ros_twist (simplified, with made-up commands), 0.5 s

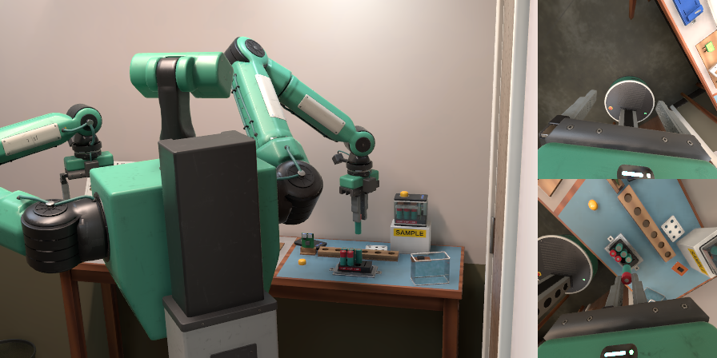R 325 -565 162, 1 0 -100, 33 -94 0, 16. L 463 108 280, 0 0 -100, 0 -100 0, 110. Camera -1248 378 806, 88 -38 -28, -41 -91 -5

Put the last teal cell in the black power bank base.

right_twist: {linear: {x: -0.019, y: 0.019, z: -0.133}, angular: {x: 0.01, y: 0.00, z: -0.36}}
right_gripper: {position: 0.000}
left_twist: {linear: {x: 0.001, y: 0.000, z: 0.000}, angular: {x: 0.00, y: 0.00, z: 0.00}}
left_gripper: {position: 0.110}
